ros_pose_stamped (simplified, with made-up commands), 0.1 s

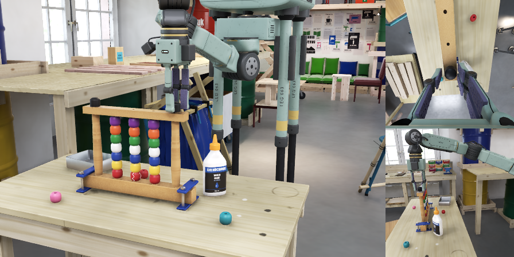R 869 54 252, 0 0 -100, -100 4 0, 34. Camera 1732 501 414, -88 -41 -23, -42 91 0
pose: {position: {x: 0.8691, y: 0.0535, z: 0.2521}, orientation: {x: 0.691, y: -0.723, z: 0.000, w: 0.000}}
gripper: {position: 0.0341}

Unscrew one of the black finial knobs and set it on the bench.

pose: {position: {x: 0.8689, y: 0.0536, z: 0.2518}, orientation: {x: 0.473, y: -0.881, z: 0.000, w: 0.000}}
